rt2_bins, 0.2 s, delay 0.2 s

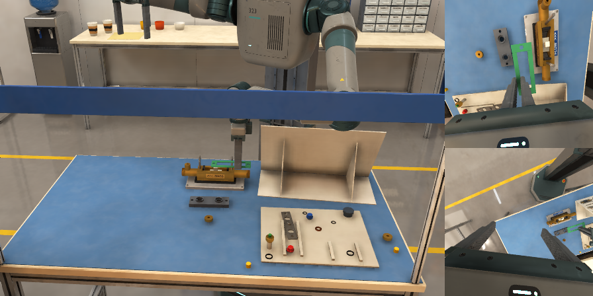R 384 -436 519, 0 0 -100, 0 100 0, 128. L 456 83 137, 2 1 -100, -87 -50 -2, 11. Base. Camera 1619 788 889, -74 -49 -45, -55 83 0

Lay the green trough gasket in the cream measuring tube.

0 128 128 128 128 128 128 0 119 107 127 126 130 128 239 128 128 128
